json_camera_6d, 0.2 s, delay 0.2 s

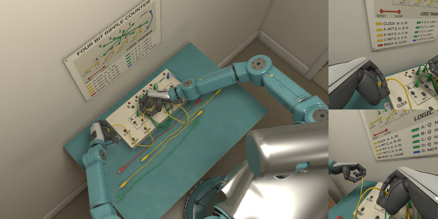R -84 15 1346, -54 80 26, -79 -59 18, 0, tips 18 38 106, 19 53 108, 7 45 66. L -220 76 1328, 45 -10 89, 68 68 -28, 0, tips 17 -38 106, 19 -53 108, 6 -44 66. Base. Camera 1387, 0 -38 -93
{"right": {"position": [-0.084, 0.015, 1.346], "rotation": [-0.299, 0.104, -0.949, -0.788, -0.588, 0.183], "gripper": 0.000, "thumb": [0.018, 0.038, 0.106], "index": [0.019, 0.053, 0.108], "middle": [0.007, 0.045, 0.066]}, "left": {"position": [-0.220, 0.076, 1.328], "rotation": [0.572, -0.730, -0.374, 0.683, 0.676, -0.276], "gripper": 0.000, "thumb": [0.017, -0.038, 0.106], "index": [0.019, -0.053, 0.108], "middle": [0.006, -0.044, 0.066]}, "base": [0.000, 0.000, 0.000]}

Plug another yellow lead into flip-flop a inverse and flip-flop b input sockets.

{"right": {"position": [-0.098, 0.021, 1.373], "rotation": [-0.257, 0.095, -0.962, -0.799, -0.581, 0.156], "gripper": 0.000, "thumb": [0.019, 0.041, 0.105], "index": [0.020, 0.050, 0.106], "middle": [0.007, 0.045, 0.067]}, "left": {"position": [-0.229, 0.080, 1.361], "rotation": [0.558, -0.728, -0.398, 0.684, 0.675, -0.276], "gripper": 0.000, "thumb": [0.018, -0.041, 0.105], "index": [0.019, -0.050, 0.106], "middle": [0.006, -0.044, 0.066]}, "base": [0.000, 0.000, 0.000]}
